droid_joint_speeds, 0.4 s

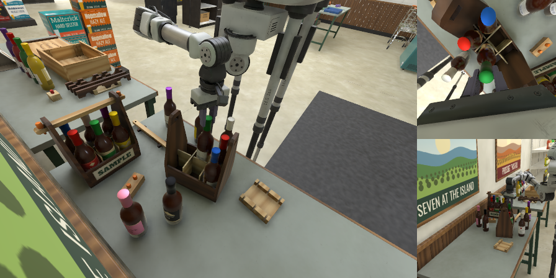R joints 55 106 -73 134 -67 91 13, 549 89 276, 0 0 -100, 93 -36 0, 28. Torso joints 673. Base. Camera 967 356 667, -62 -38 -69, -59 80 9

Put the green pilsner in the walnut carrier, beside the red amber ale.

[-0.03, -0.10, -0.30, 0.10, -0.29, -0.16, 0.05, 1.00, 0.000, 0.000, 0.000, 0.000]
